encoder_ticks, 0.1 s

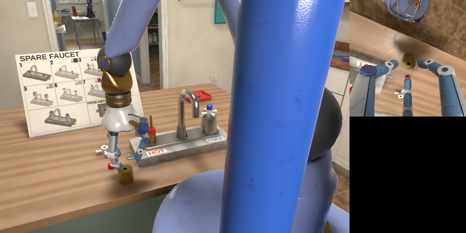R joints -10 29 19 121 -18 33 -40, 410 170 914, 0 0 -100, 14 99 0, 49, tips 0 -32 147, 28 16 146, -28 16 147. Torso joints 580. Base. Camera -179 263 1290, 85 -34 -41, -37 -93 -1
1938,2376,2267,3424,1847,2420,1587,49,0,-32,147,28,16,146,-28,16,147,580,0,0,2048

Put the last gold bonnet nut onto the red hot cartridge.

1940,2385,2270,3427,1833,2409,1567,49,0,-32,147,28,16,146,-29,16,147,580,0,0,2048
